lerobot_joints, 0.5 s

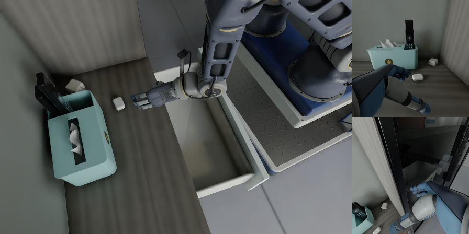R joints 36 -23 4 133 30 23 36, 547 -261 802, 65 38 -65, 35 -92 -19, 81, tips 13 -10 103, 18 89 104, 3 90 105, -11 90 102. L joints -11 47 7 136 -9 -62 52, 651 -69 458, 26 -70 -66, -96 -27 -9, 79, tips 12 7 104, 18 -85 106, 4 -86 105, -11 -86 102. Torso joints 123. Camera 734 331 1041, -19 -42 -88, -91 42 -1
{"right_j1.pos": 35.8, "right_j2.pos": -23.4, "right_j3.pos": 4.1, "right_j4.pos": 132.9, "right_j5.pos": 30.1, "right_j6.pos": 23.1, "right_j7.pos": 36.2, "right_grip.pos": 100, "right_thumb_x.pos": 12.5, "right_thumb_y.pos": -10.3, "right_thumb_z.pos": 103.3, "right_index_x.pos": 17.8, "right_index_y.pos": 89.0, "right_index_z.pos": 104.3, "right_middle_x.pos": 3.3, "right_middle_y.pos": 89.6, "right_middle_z.pos": 105.3, "right_ring_x.pos": -10.6, "right_ring_y.pos": 89.9, "right_ring_z.pos": 102.2, "left_j1.pos": -11.0, "left_j2.pos": 46.5, "left_j3.pos": 6.7, "left_j4.pos": 135.5, "left_j5.pos": -8.5, "left_j6.pos": -62.5, "left_j7.pos": 51.9, "left_grip.pos": 98, "left_thumb_x.pos": 12.5, "left_thumb_y.pos": 6.6, "left_thumb_z.pos": 104.4, "left_index_x.pos": 17.6, "left_index_y.pos": -85.2, "left_index_z.pos": 105.5, "left_middle_x.pos": 3.5, "left_middle_y.pos": -85.5, "left_middle_z.pos": 105.5, "left_ring_x.pos": -10.5, "left_ring_y.pos": -85.7, "left_ring_z.pos": 102.4, "t1.pos": 123.0}

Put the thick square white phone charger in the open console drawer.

{"right_j1.pos": 35.7, "right_j2.pos": -23.4, "right_j3.pos": 4.0, "right_j4.pos": 132.9, "right_j5.pos": 30.1, "right_j6.pos": 23.1, "right_j7.pos": 36.2, "right_grip.pos": 100, "right_thumb_x.pos": 12.5, "right_thumb_y.pos": -10.3, "right_thumb_z.pos": 103.3, "right_index_x.pos": 17.8, "right_index_y.pos": 89.0, "right_index_z.pos": 104.3, "right_middle_x.pos": 3.3, "right_middle_y.pos": 89.6, "right_middle_z.pos": 105.3, "right_ring_x.pos": -10.6, "right_ring_y.pos": 89.9, "right_ring_z.pos": 102.2, "left_j1.pos": -25.1, "left_j2.pos": 48.9, "left_j3.pos": 10.2, "left_j4.pos": 119.8, "left_j5.pos": 17.8, "left_j6.pos": -52.0, "left_j7.pos": 44.4, "left_grip.pos": 98, "left_thumb_x.pos": 12.6, "left_thumb_y.pos": 6.8, "left_thumb_z.pos": 104.8, "left_index_x.pos": 17.6, "left_index_y.pos": -85.3, "left_index_z.pos": 105.5, "left_middle_x.pos": 3.5, "left_middle_y.pos": -85.2, "left_middle_z.pos": 105.3, "left_ring_x.pos": -10.6, "left_ring_y.pos": -85.7, "left_ring_z.pos": 102.4, "t1.pos": 123.0}
